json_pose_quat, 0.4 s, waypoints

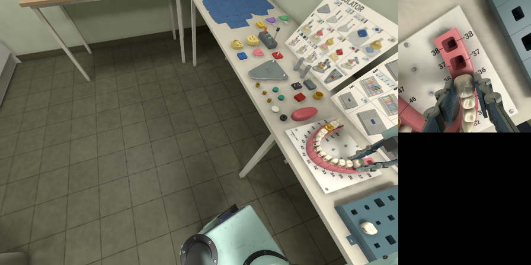R 527 79 79, 1 0 -100, -48 -88 0, 30. Base. Camera -48 192 614, 24 43 -87, 87 -49 0
{"arm": {"position": [0.527, 0.079, 0.079], "rotation": [0.001, 0.969, -0.247, 0.004], "gripper": 0.030}, "base": [0.000, 0.000, 0.000]}

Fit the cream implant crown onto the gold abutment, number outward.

{"arm": {"position": [0.527, 0.080, 0.077], "rotation": [0.002, 0.969, -0.247, 0.003], "gripper": 0.022}}
